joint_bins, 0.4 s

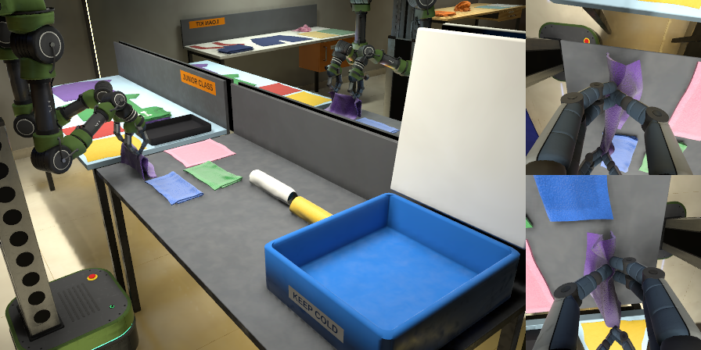R joints -27 -13 128 -16 -81 -155, 391 -96 919, -5 0 -100, -100 1 5, 0, tips 0 -10 145, 12 3 146, -12 5 146. L joints -31 -8 124 -18 -83 -153, 404 64 921, -5 0 -100, 100 0 -5, 0, tips 0 4 143, 12 -4 146, -12 -2 145. Torso joints 668. Base. Camera -242 -1892 1644, 52 74 -42, 81 -59 -4

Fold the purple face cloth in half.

125 124 142 132 107 128 0 128 128 128 128 128 128 128 128 128 123 124 143 131 107 130 0 128 128 128 128 128 128 128 128 128 128 128 128 128
